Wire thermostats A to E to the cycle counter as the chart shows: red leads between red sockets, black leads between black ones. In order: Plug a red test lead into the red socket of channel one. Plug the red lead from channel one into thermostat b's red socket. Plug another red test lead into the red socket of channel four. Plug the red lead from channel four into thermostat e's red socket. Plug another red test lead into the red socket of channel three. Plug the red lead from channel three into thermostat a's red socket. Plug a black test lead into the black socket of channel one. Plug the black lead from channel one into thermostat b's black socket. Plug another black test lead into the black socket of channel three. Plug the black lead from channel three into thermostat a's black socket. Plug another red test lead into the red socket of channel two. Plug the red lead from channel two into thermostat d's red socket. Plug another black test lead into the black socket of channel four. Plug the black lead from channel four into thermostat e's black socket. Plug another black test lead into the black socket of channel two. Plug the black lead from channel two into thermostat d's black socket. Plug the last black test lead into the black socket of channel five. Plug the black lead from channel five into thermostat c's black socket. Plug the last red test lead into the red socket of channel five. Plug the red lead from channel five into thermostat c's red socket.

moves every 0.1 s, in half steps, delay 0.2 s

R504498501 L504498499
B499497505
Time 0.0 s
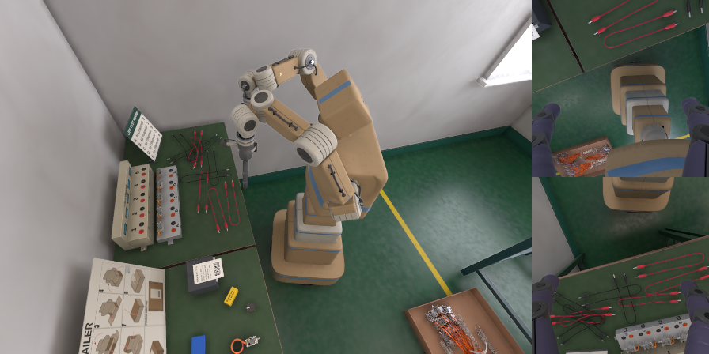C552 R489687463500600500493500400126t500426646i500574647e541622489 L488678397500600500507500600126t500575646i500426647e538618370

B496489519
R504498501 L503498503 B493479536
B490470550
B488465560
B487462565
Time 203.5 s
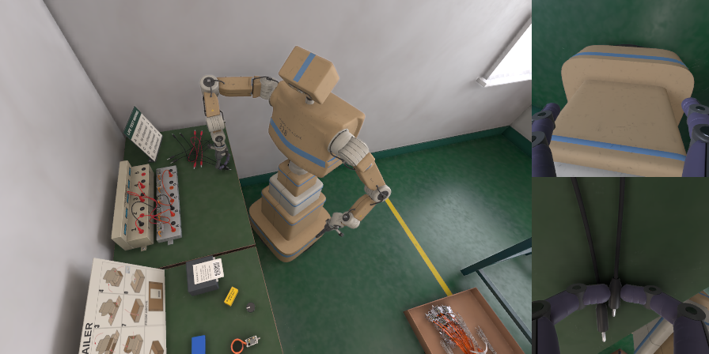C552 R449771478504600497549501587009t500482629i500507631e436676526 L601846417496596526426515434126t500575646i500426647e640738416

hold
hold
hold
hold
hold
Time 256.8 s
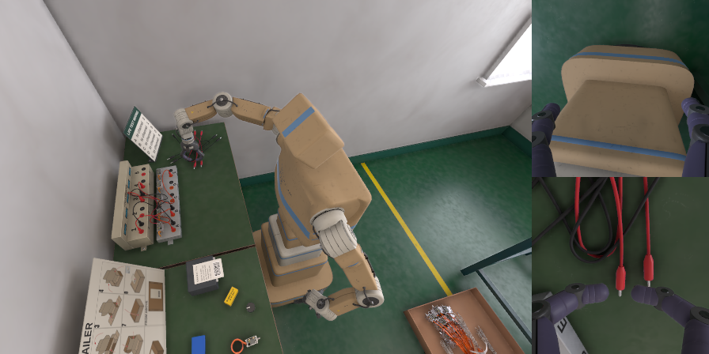C552 R406763479500600494600500496021t500481630i500518631e457676490 L564846321506596526406515468126t500575646i500426647e600738304

R502518501
R493510502
R487506500
R491508501
R497510501
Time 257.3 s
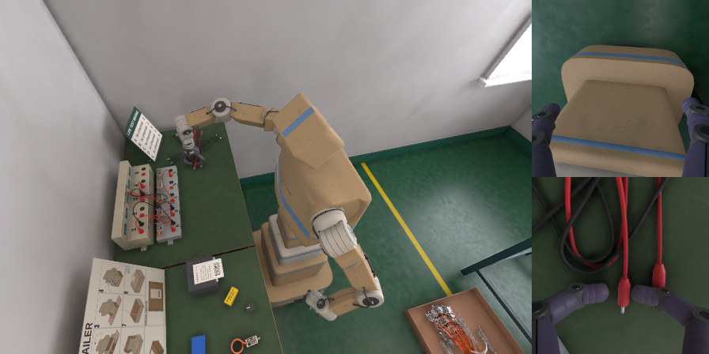C552 R405770478500600495600500497021t500481630i500518630e456681486 L564846321506596526406515468126t500575646i500426647e600738304

R499510502
hold
R499510502i500500502
hold
hold
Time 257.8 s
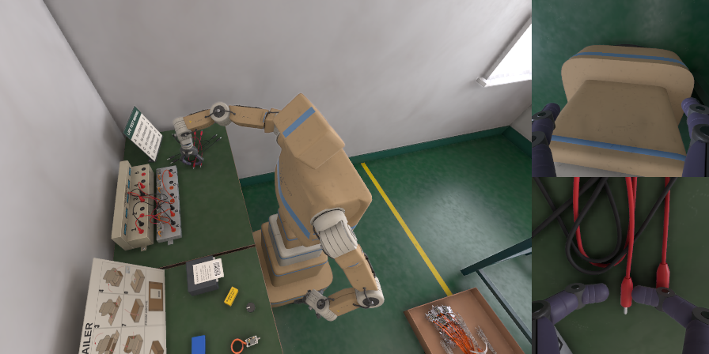C552 R404770478501600495600499497021t500481630i500518630e455682482 L564846321506596526406515468126t500575646i500426647e600738304

Ri500500502
Rt500505500i500496501
R499506502
hold
Rt500503500i500497501
Rt500503500i500497501
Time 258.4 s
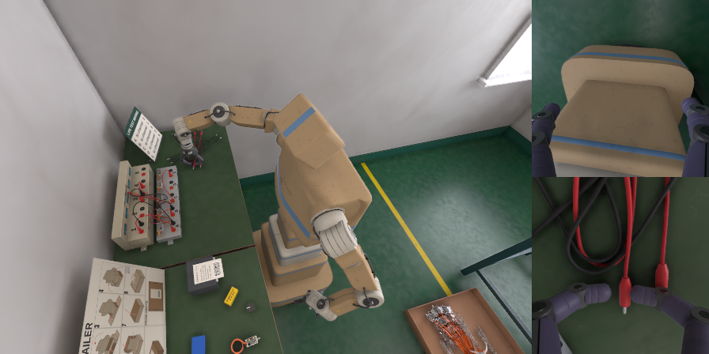C552 R404770478501600495600498497015t500484630i500515629e455682482 L564846321506596526406515468126t500575646i500426647e600738304

Rt500503500i500497501
Rt500503500i500502502
Rt500500499i500500501
Rt500501498i500496498
Rt500503497i500491495
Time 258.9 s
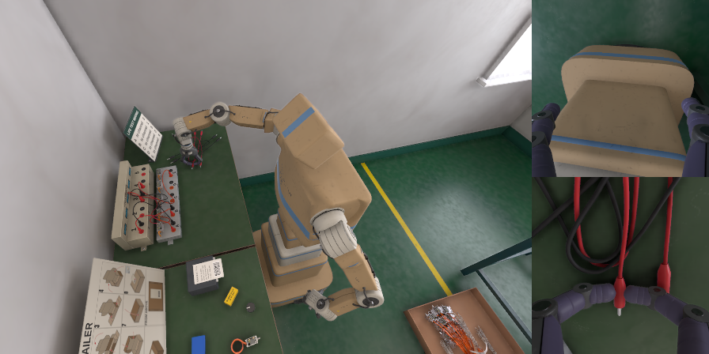C552 R404771478501600495600499497008t500488630i500512630e455682482 L564846321506596526406515468126t500575646i500426647e600738304

R502494501499500502500t500503498
R502486501t500504498
R503474503499504504500i500493497
R503456505498512512500t500504499
R502446507496518518500
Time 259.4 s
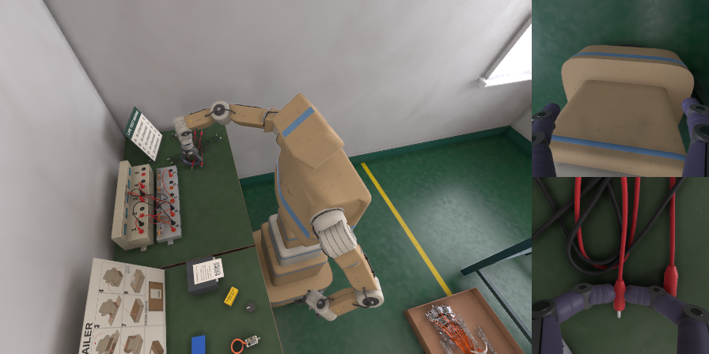C552 R403771479500600495600500497007t500487629i500511629e455682484 L564846321506596526406515468126t500575646i500426647e600738304

R499444510495520522500
R498452512493520521500
R499460510492518518500
R499468508493516515500
R501482504t500505498i500492496
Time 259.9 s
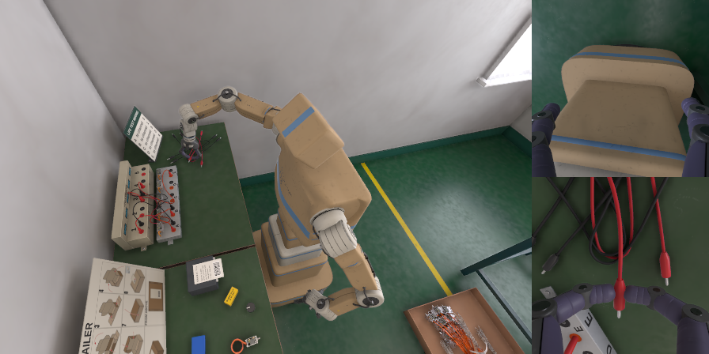C552 R402758481483598493597515481007t500487630i500510630e463675502 L564846321506596526406515468126t500575646i500426647e600738304

R500492500499502502500
hold
hold
R501484504498506506500t500507496i500490494
R499470508494514513500t500512493i500483489
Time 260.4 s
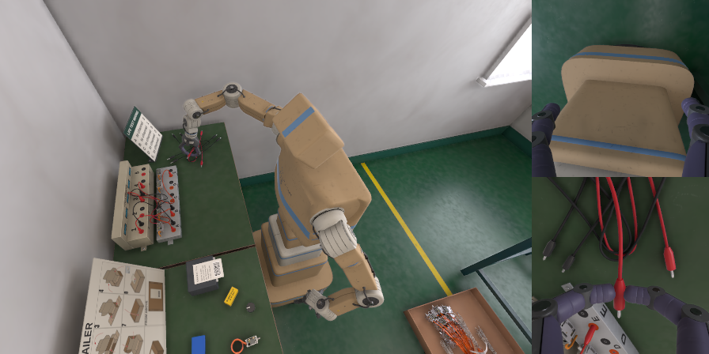C552 R402754482476597491594521474006t500487630i500510630e467674507 L564846321506596526406515468126t500575646i500426647e600738304

R499458515489520520500t500515490i500478484
R498450518488522523500
R495444522486526525500t500515491i500477484
R495444522484526522500
R495444522482524522500
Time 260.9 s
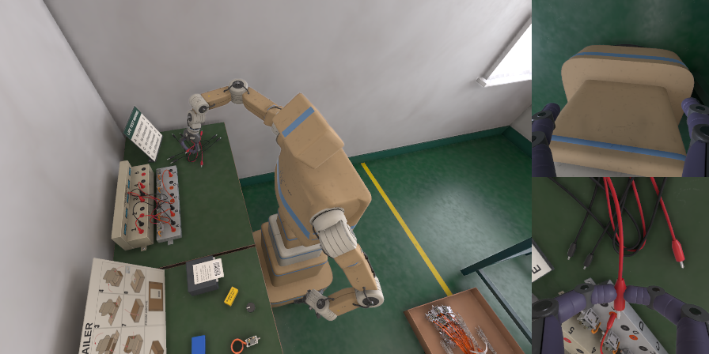C552 R400745485460591489584532457005t500489629i500510629e477674518 L564846321506596526406515468126t500575646i500426647e600738304

R495440522482524523500
R495440522480524523500
R495440522480524523500
R495438522478522522500
R495440522476522522500
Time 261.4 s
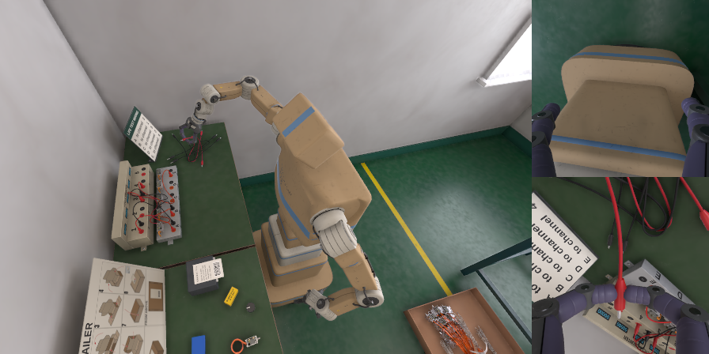C552 R398731491441580486567538436005t500489630i500510630e486675526 L564846321506596526406515468126t500575646i500426647e600738304

R495440522474520521500
R495438522474520521500t500514491i500477482
R495436522473520518500
R495434522473518518500
R496436520471518518500
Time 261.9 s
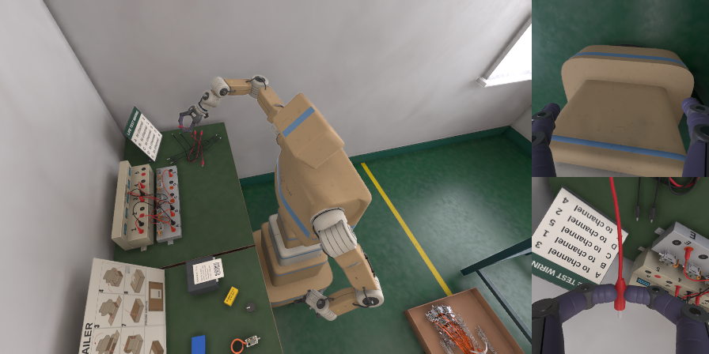C552 R396715497424563484544532416005t500489630i500510630e497678532 L564846321506596526406515468126t500575646i500426647e600738304

R496434520471518518500
R496432520469516517500
R498432520467514517500
R498428520466514514500
R498428520466512514500
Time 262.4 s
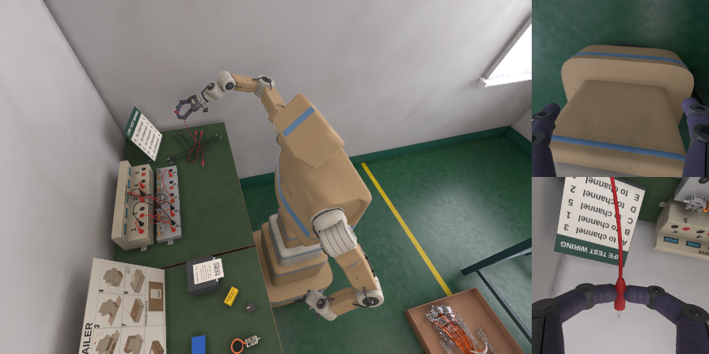C552 R393698503412545483525513404005t500489630i500510630e504680534 L564846321506596526406515468126t500575646i500426647e600738304

R496428518467512512500
R496428518465512510500
R499426516465510510500
R499424516463510509500
R499426515464510507500
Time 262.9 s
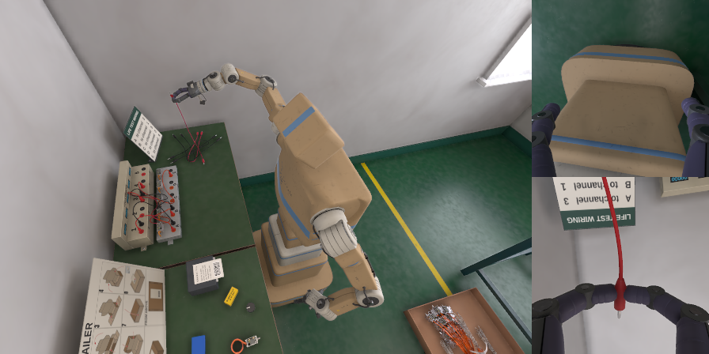C552 R392679509406529482513483402005t500489630i500510630e506680535 L564846321506596526406515468126t500575646i500426647e600738304

R500426513463508505500
R503426511463508505500
R503428509463508505500
R506430508463506503500
R506432506461506502500
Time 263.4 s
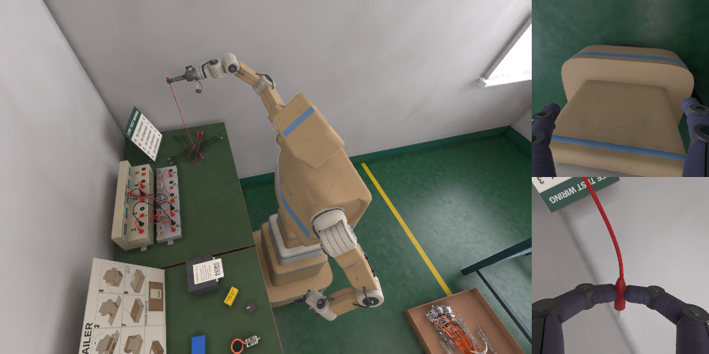C552 R391659513403517482507451413005t500489630i500510630e503677534 L564846321506596526406515468126t500575646i500426647e600738304

R509434505462506500500
R510440501463504498500
R514444496463504498500t500513492i500476481e494478492
R519448494463504498500
R521456492466504499500
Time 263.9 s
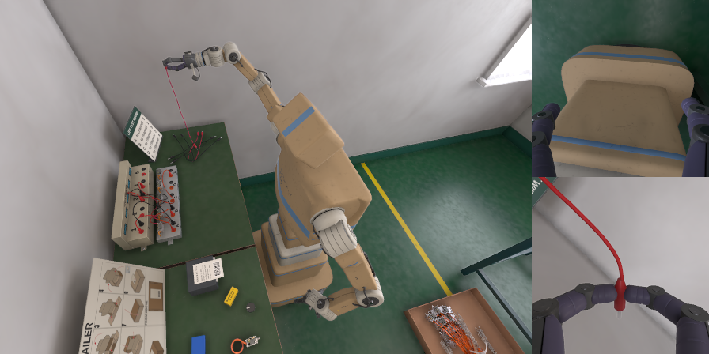C552 R392642515402511482504424435005t500489630i500510630e498672532 L564846321506596526406515468126t500575646i500426647e600738304

R520470492471502499500
R518480491478502497500
R513484492484502497500
R509490492
R506494496
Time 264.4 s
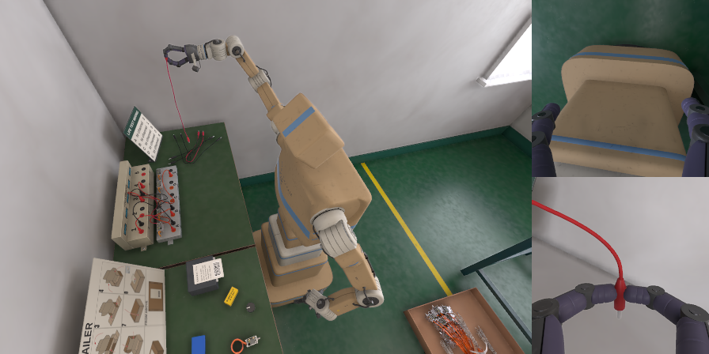C552 R396633514402507482500408460005t500489630i500510630e498669531 L564846321506596526406515468126t500575646i500426647e600738304

hold
hold
hold
hold
R503496497
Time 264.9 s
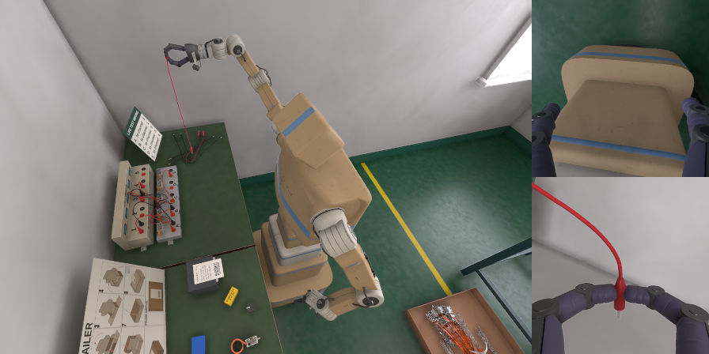C552 R397632513402508483499407463005t500489630i500510630e498669531 L564846321506596526406515468126t500575646i500426647e600738304

R504496495
hold
hold
hold
hold
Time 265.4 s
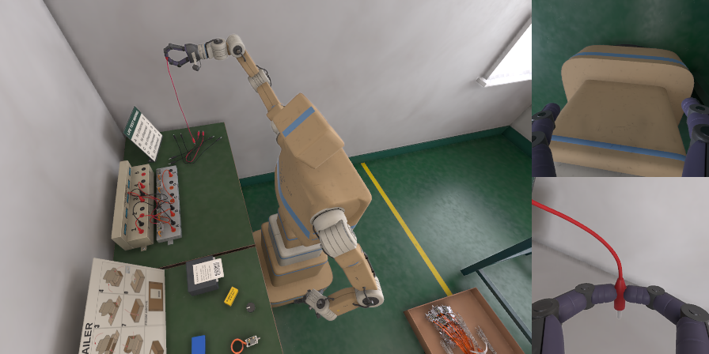C552 R397632513402508483499407463005t500489630i500510630e498669531 L564846321506596526406515468126t500575646i500426647e600738304

hold
hold
hold
hold
hold
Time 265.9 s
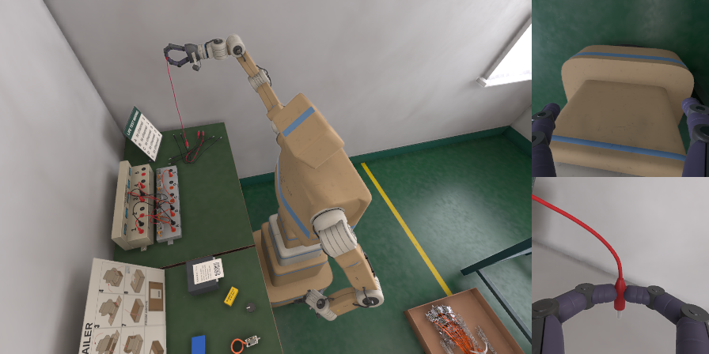C552 R397632513402508483499407463005t500489630i500510630e498669531 L564846321506596526406515468126t500575646i500426647e600738304

hold
hold
Rt500513493i500476480
hold
hold
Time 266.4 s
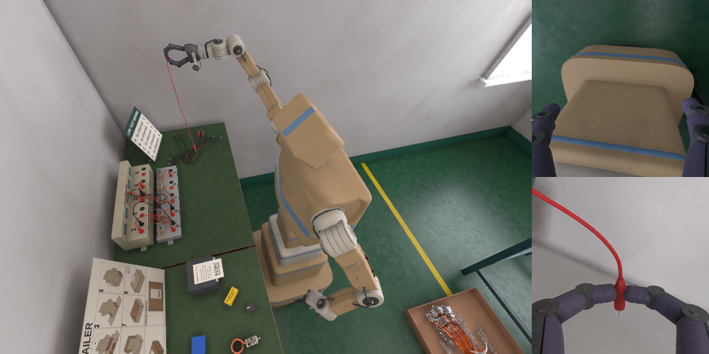C552 R397632513402508483499407463005t500489630i500510630e498669531 L564846321506596526406515468126t500575646i500426647e600738304

hold
hold
hold
hold
hold
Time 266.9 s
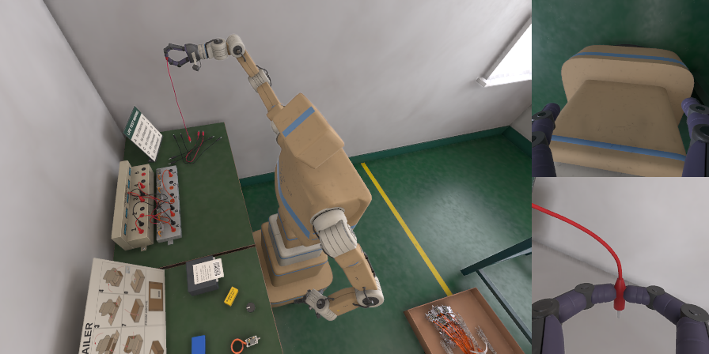C552 R397632513402508483499407463005t500489631i500510630e498669531 L564846321506596526406515468126t500575646i500426647e600738304

hold
hold
hold
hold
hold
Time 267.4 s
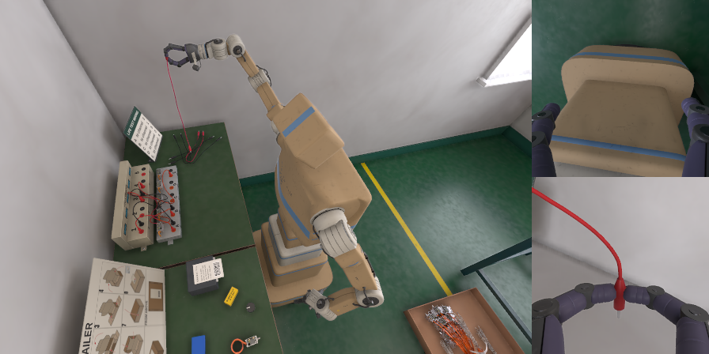C552 R397632513402508483499407463005t500489631i500510630e498669531 L564846321506596526406515468126t500575646i500426647e600738304

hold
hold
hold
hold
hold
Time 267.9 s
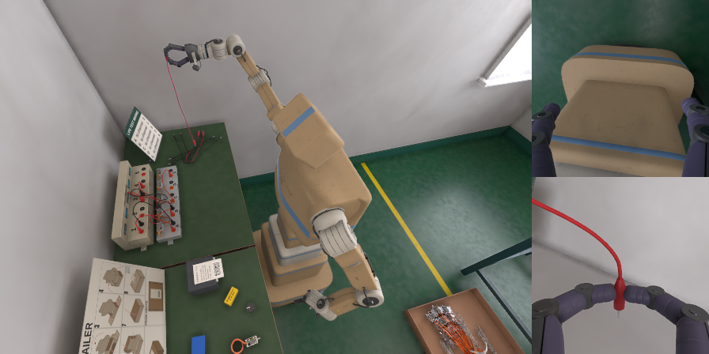C552 R397632513402508483499407463005t500489631i500510630e498669531 L564846321506596526406515468126t500575646i500426647e600738304

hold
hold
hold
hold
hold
